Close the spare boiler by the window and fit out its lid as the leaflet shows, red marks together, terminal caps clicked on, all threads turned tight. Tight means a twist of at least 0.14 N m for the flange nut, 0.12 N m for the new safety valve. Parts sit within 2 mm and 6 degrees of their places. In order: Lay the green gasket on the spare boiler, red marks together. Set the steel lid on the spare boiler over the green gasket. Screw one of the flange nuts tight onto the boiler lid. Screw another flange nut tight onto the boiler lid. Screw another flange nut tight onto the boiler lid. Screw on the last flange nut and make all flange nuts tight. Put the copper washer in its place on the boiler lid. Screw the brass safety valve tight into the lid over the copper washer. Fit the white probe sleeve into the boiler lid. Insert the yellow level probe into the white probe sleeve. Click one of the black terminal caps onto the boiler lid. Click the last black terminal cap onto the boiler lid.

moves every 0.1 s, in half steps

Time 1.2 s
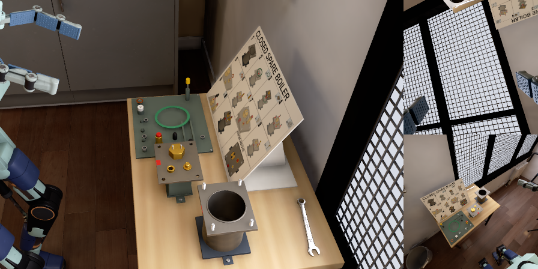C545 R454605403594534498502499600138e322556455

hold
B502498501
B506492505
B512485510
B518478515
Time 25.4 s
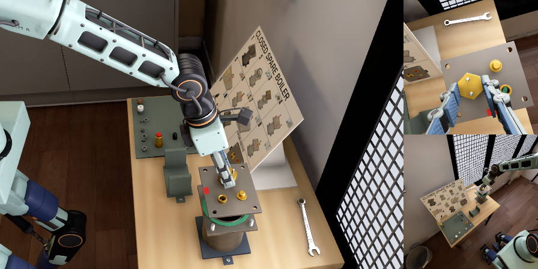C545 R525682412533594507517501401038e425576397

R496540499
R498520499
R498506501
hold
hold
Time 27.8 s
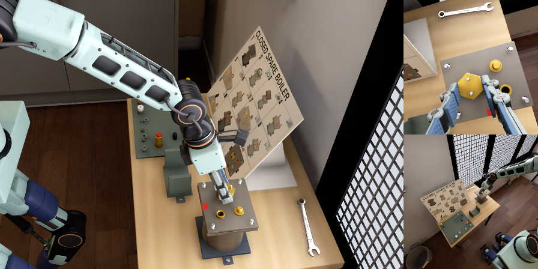C545 R525697412534594507517501401039e431580394

hold
hold
R499500502
hold
R500500500
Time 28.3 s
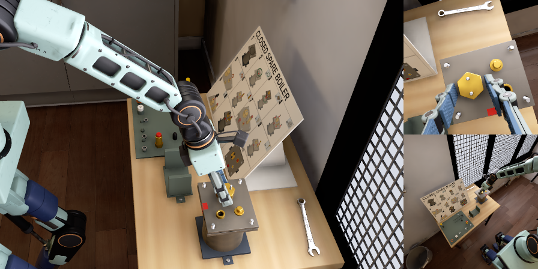C545 R525697412534594507517501401050e432580394

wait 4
R502502501
hold
hold
hold
R500482500
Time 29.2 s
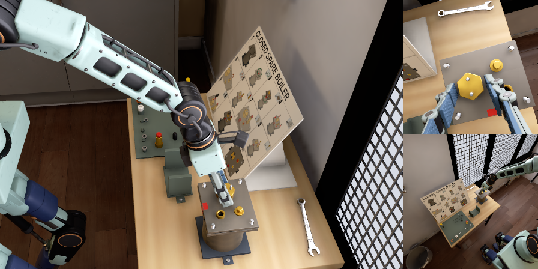C545 R525698412534594506517501401050e432581394

R499462502
R494440507498494501500
R483430518495486505500
R464440542492478508500
R445458566492474508494
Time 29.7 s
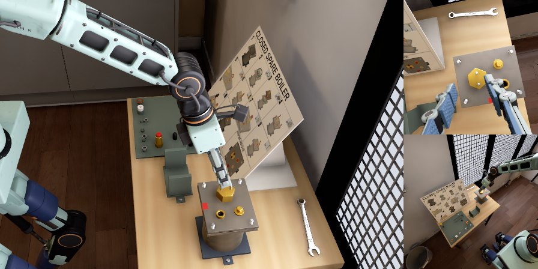C545 R521683417531595506526497404050e424575397

R432478581491470510500
R429494584491470510489
R429510586491470510500
R428518588491470510500
R429526584491470510500
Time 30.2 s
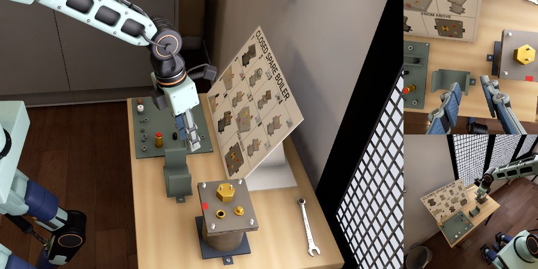C545 R501682440521598504553492415036e418568408

R432532581493470511494
R430542581495468511500
R433548579495468511492
R438554574495468509500
R441562573495468509500e551526518
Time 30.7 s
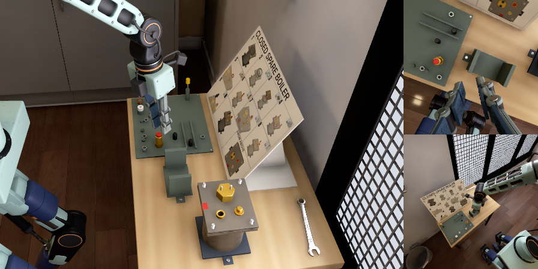C545 R483694461512599502576493435023e424570415

R445572564495470511500
R452582555497470512500
R466588542497470510500
R476586529498474508500
R488570513500482506500
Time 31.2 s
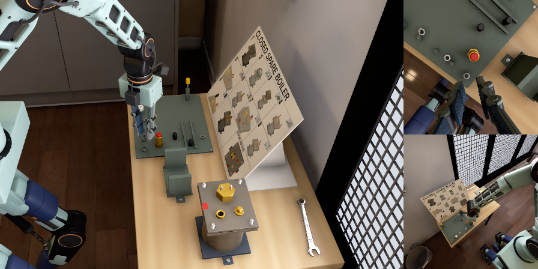C545 R472714474503600500590498456023e442582422

R495548503501490502500
R500522500
hold
R500500500
hold
hold
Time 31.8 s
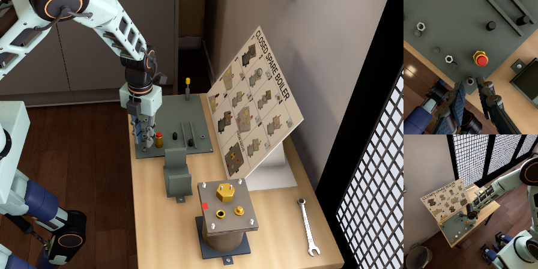C545 R471723475501600501593500462023e446586424

R500506500
R500514500
R499522502
R499528502
R500526500500498500500
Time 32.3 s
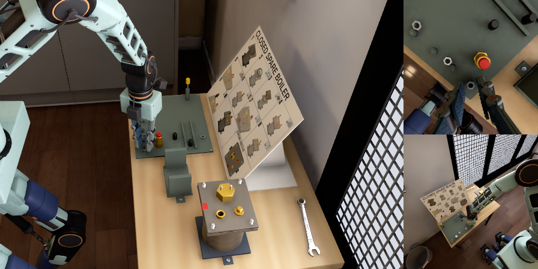C545 R471728475501600501593500462023e449588426

R501520498
R502510501
R500504500
hold
hold
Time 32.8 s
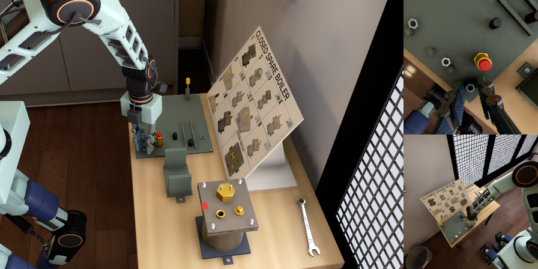C545 R471730475501600501593500463023e450590427

R500500500500500500477
hold
hold
hold
hold
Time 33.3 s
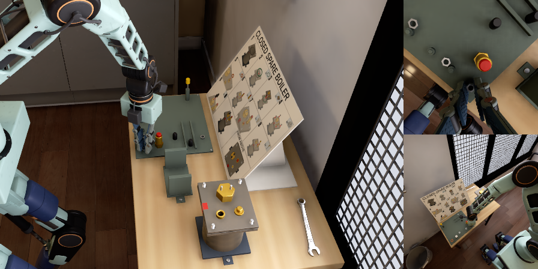C545 R471730475501600501593500463012e450590427

hold
hold
hold
R500482500
R502466499
R510454492500490500500e484482467
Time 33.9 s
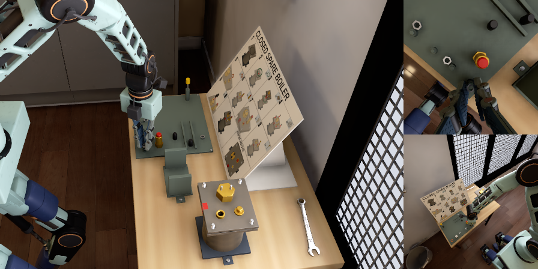C545 R472725475501600501593500464012e448588426

R519448484499480502500e483484454
R532438475499470502500e480484445
R539432469500464500500e478486442
R545432465500462500500
R545434463499462502500
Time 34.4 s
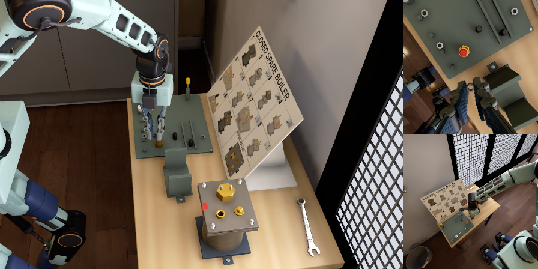C545 R481708467501600501600499493012e442583412

R548434461499462502500
R548436459500460500500
R548438461500462500500
R550438462500462500500
R550440460498462501500e497512464
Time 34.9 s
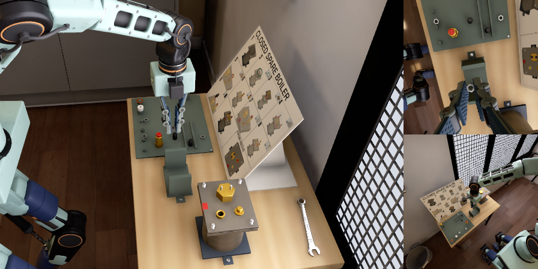C545 R494690456501600501596499529012e438583400

R551442458498462499500
R555442457500460500500
R555444457500460500500
R556450455500462500500
R556452453498464499500
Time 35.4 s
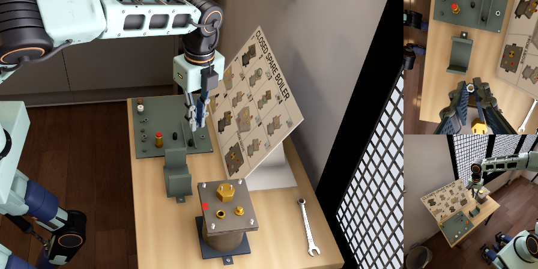C545 R509675444501600502579498561012e439587393

R559456452498462499500
R563460451498462499500
R566472448498462499500
R566488448498462499500
R564514449500462500500
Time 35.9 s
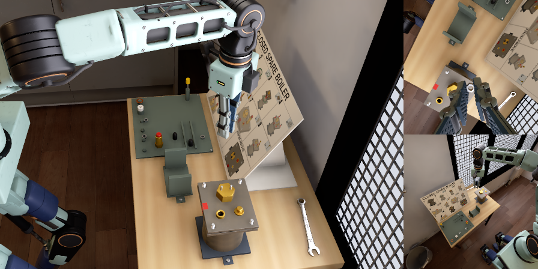C545 R526667430501600501552499585012e446595391

R558538454498462499500
R545560465499462498500e530550488
R529576477499462498500e524550482
R516582486501464498500e518544480
R510580494501466498500e513538483
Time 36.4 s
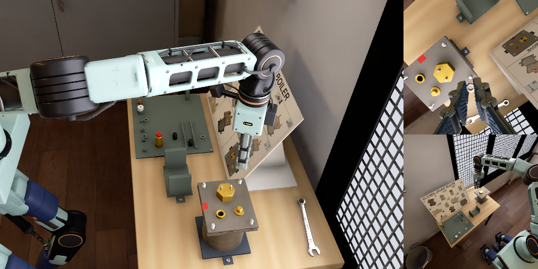C545 R535683423501600501523499597012e454609388

R505564497500476500500e509530488
R501548498500486500500e506520491
R500524500e502508494
Re499504496
hold
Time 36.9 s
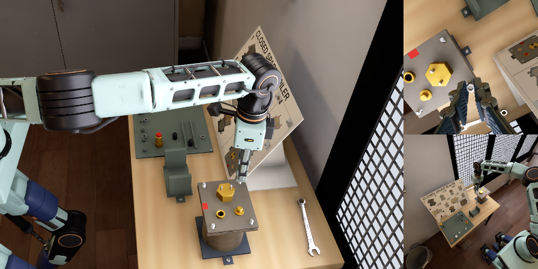C545 R536693422501600501511499599012e456614386

hold
R501508498
R501516498
R502520499
R502518501
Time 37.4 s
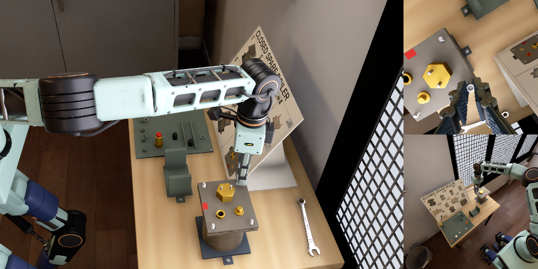C545 R536697422501600501511499599012e457615385

R500510500
hold
hold
hold
R502498499499544498500
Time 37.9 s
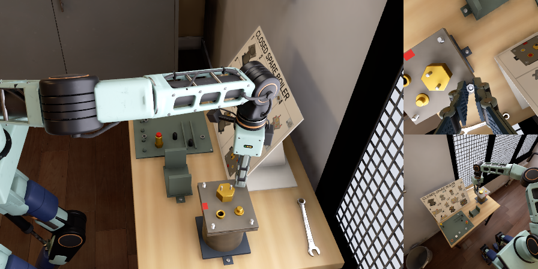C545 R536698422501600501515498599012e457616385

R502498499499588498500
R501498498499606498500e497482512
R501498498500608500500
R501498498500606500500
R501496498498604499500
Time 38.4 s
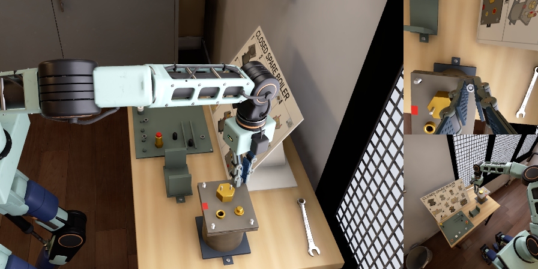C545 R536698422501600501590499543012e456611389

R499496498499604498500
R499496498499606498500e496480514
R499496498500606500500
R499496498500604500500
R499496498500606500500
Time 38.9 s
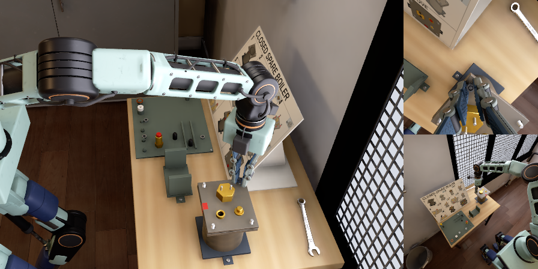C545 R536698422501600501586500448012e455606393

R498496499500604500500
R498496499498604499500e497482520
R498496499498604499500
R498496499500606500500
R498496501500606500500
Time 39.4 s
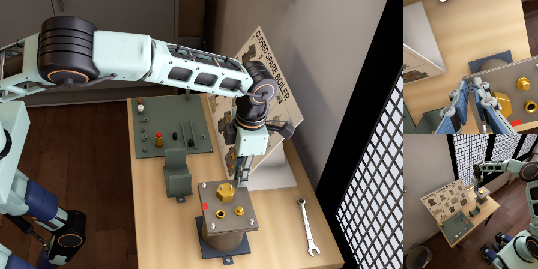C545 R536699422501600501514501401012e455601399

R498494501500606500500
R498494501501606498500e498486524
R499494502501604498500
R499494502500604500500
R499494502500604500500
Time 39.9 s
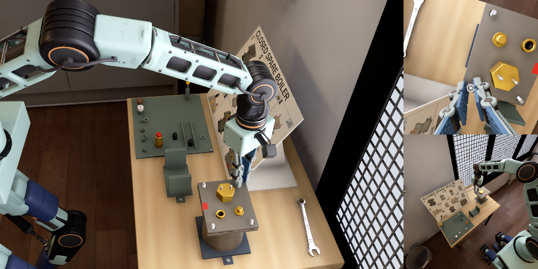C545 R536699423501600501419501442012e455598407

R501494502501606498500e498488522
R501494502501604498500
R501494502501606498500
R501494502501604498500
R503494503501596498500
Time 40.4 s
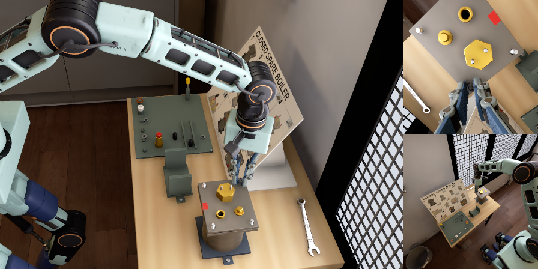C545 R536699423500600502407500536012e455596414

R503494503499562498500
hold
R503492503501502498500
hold
R503494503501500498510
hold
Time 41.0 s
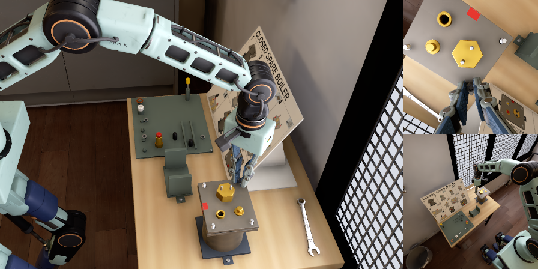C545 R536699423501600501415500553013e455596416

hold
R499500498
R499502498500492500500
R498500499500454500500e499504481
R498500499499414502500
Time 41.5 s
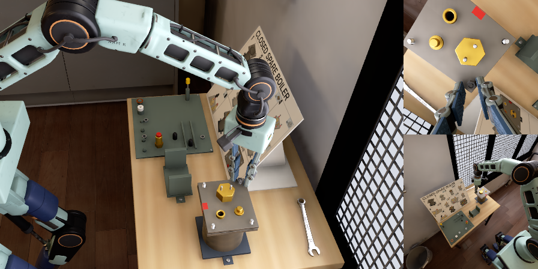C545 R536698423502600501408501540022e454596415

R499500498499396502500
R500500500499392502500
R498500499500392500500e500506469
R499500498500392500500
R501500498499394502500
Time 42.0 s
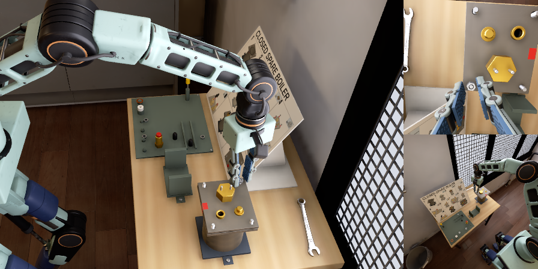C545 R536698422502600501417502444022e454597407

R500500500499396502500
R500500500499392502500e502514471
R498500499500394500500
R500502500500394500500
R500502500499394502500
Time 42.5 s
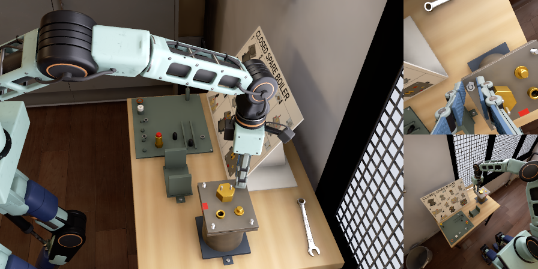C545 R536698422502600501502501400022e455601401

R500500500499394502500e503520474
R500500500500394500500
R500500500500394500500
R499500502499392502500
R500502500499392502500e504520478
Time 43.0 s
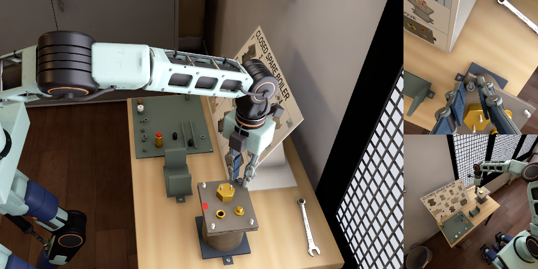C545 R536697423501600501586500448022e455605395

R501500498500394500500
R500500500500392500500
R499500502499394502500e503522480
R500502500499394502500
R501502498500394500500
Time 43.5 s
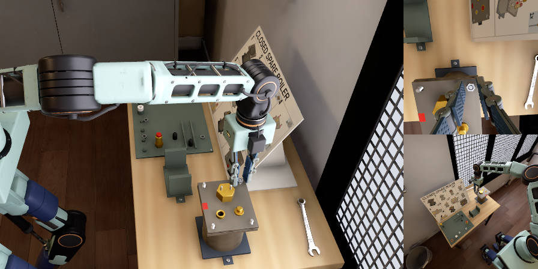C545 R536697422501600501593499536022e456611389

R500502500500394500500
R499502502500392500500e502522484
R500502500500392500500
R500502500500400500500
R500500500499438502500
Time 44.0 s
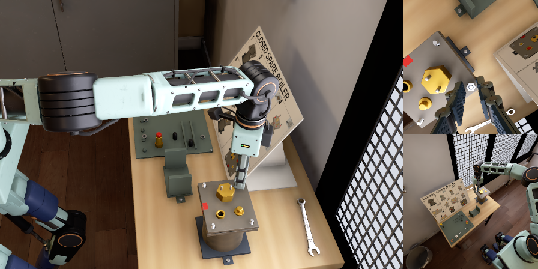C545 R536698422502600501521499598022e456615385

R500500500
R500500500500496500500
hold
hold
R499500502500502500478
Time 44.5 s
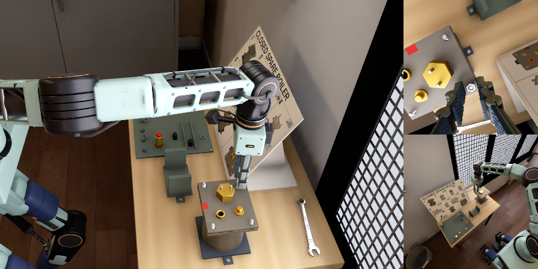C545 R536698422501600501502499600022e457616385

hold
R500500500
hold
hold
hold
hold
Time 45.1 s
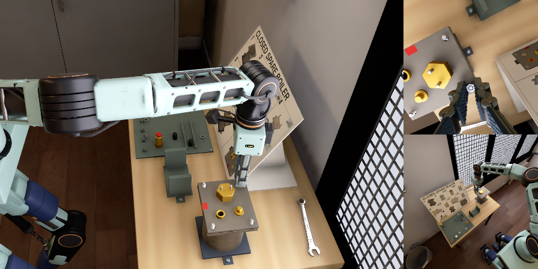C545 R536698422501600501503499600013e457616385

hold
R500500500500506500500
R500500500500544500500e500500500
R500500500501584498500
R500500500501604498500
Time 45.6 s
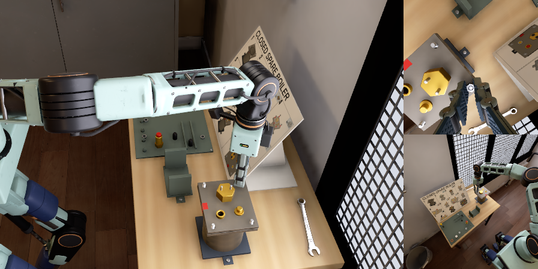C545 R536698422501600501526499597012e456615386

R502500501500606500500
R502498501500608500500e500484516
R500498500500606500500
R500498500500608500500
R500498500498606499500
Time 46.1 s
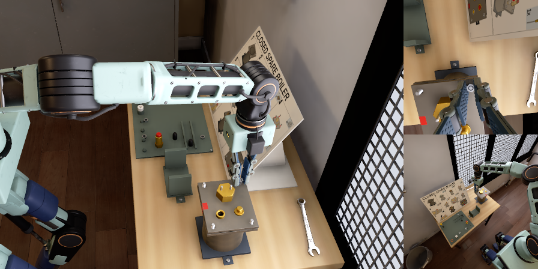C545 R536698422501600502598499521012e456609390

R500498500498608499500e497482518
R500498500500606500500
R500498500501606498500
R500498500501606498500
R500498500500608500500
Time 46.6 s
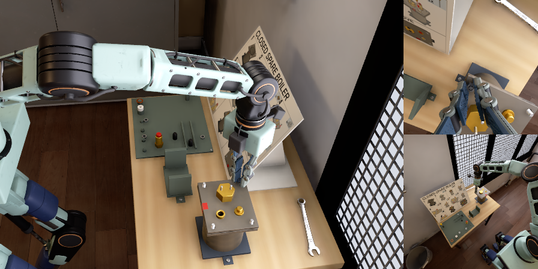C545 R536698422501600501570500429012e455604396

R500498500500608500500e499486520
R500498500500606500500
R500498500500606500500
R500496500500606500500
R500496500499608498500e498486524
